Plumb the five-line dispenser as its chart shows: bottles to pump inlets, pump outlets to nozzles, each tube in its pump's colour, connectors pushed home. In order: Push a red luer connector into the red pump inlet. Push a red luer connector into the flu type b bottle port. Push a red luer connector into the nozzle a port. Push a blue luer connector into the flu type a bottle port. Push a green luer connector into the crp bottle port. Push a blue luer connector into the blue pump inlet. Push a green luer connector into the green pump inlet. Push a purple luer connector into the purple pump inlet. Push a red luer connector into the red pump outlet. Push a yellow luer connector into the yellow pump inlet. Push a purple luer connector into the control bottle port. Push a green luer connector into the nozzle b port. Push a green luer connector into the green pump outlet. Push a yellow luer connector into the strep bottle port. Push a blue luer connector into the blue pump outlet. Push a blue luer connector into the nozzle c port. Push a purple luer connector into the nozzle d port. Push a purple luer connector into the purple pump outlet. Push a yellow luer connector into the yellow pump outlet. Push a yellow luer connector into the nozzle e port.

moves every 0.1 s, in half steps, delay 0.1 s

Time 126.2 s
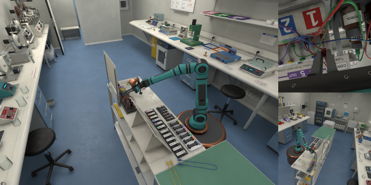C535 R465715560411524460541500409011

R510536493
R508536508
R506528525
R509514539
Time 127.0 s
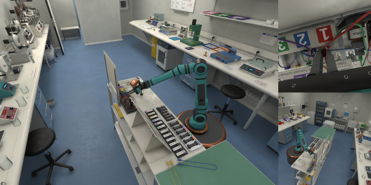C535 R468722565411524460541500409011

R499492473
R498494466
R499496469
R501496478
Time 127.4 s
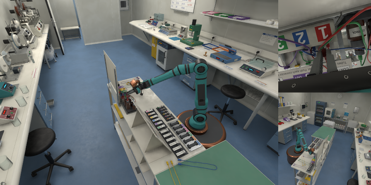C535 R467721564411524460541500409011

hold
hold
hold
hold
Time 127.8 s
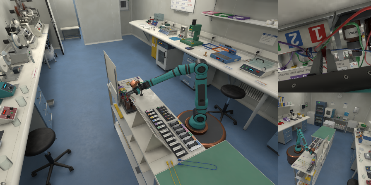C535 R467721561411524460541500409011

R503500499
R502506501
R502512501
R502518501
R503522499
R503524499501500498500
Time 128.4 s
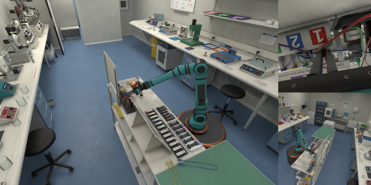C535 R467722561411523460541500409011

R503524499
R503518499
R503506499
R503496499
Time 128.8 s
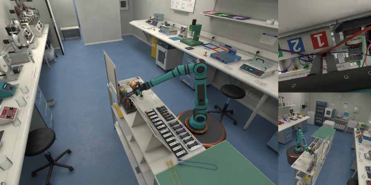C535 R467725561412525460541499409011

R503494499
hold
hold
hold
R503494499499500502510
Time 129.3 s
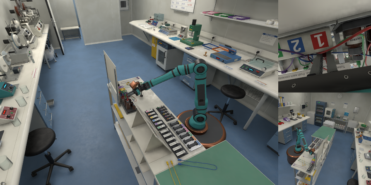C535 R467725561412525460541500409011

hold
hold
hold
R504496500
R521484507
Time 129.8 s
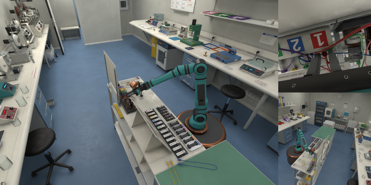C535 R467724561411524460541499409021

R539470520503500497500
R558454546507494490500
R567444572511488481500
R557446592516482470500
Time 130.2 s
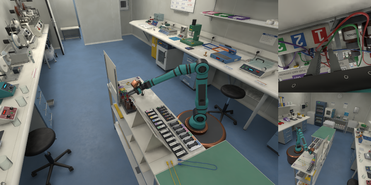C535 R471721564412525460541500409021

R546452604521478461500
R536456615528474454500
R532458625532470449503
R534458634536470447500
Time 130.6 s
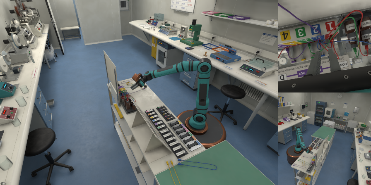C535 R479713578423544454551500414021

R535456640539468447500
R535456643542468449500
R534454641545468449500
R532456638546468453500
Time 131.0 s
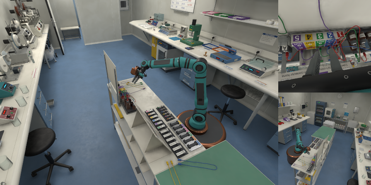C535 R484707599446571454565501424024

R531456631547470456500
R529460615540472464500
R524466592534478472500
R516476562523484481500
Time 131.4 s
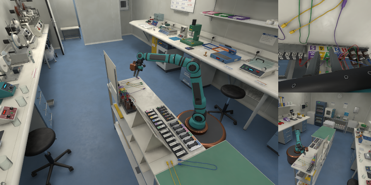C535 R488701620472590467577500436024

hold
hold
R502496503503498498500
hold
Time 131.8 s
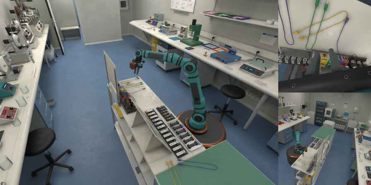C535 R490698628481595474581500441024

hold
R502498499500498500500
R494504499503488498500
R487512502509474496500
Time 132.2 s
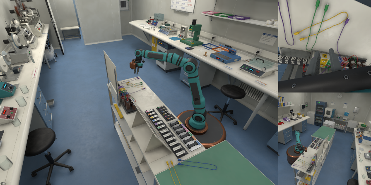C535 R490698628482595475581500442024

R476524507516456491500
R467532512521440491500
R461538513525430490500
R460538514527426492500
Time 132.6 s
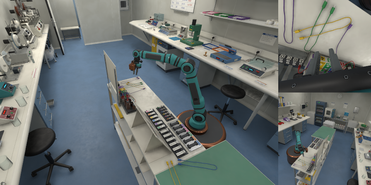C535 R487701629490597478591500458024

R460538514528426494500
R460538514530426497500
R458540516531424502500
R459540516530424505500
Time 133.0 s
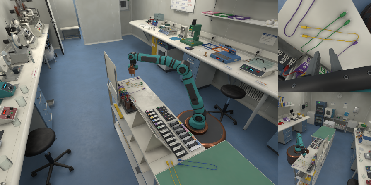C535 R481708631499600491600500496024

R457540516528424506500
R459538515527426509500
R458538516528426512500
R458538514527426514500
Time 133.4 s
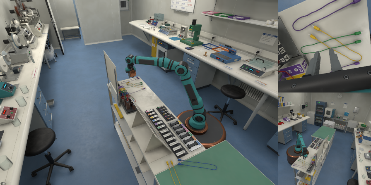C535 R474715634498600505593500536024

R460538513525426517500
R463534514521430518500
R469528511516442518500
R478522509512456514500
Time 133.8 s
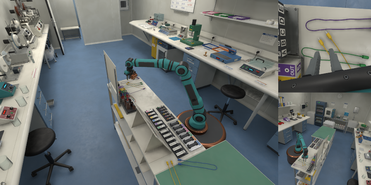C535 R467721636486598515572500569024

R486512505506472510500
hold
hold
hold
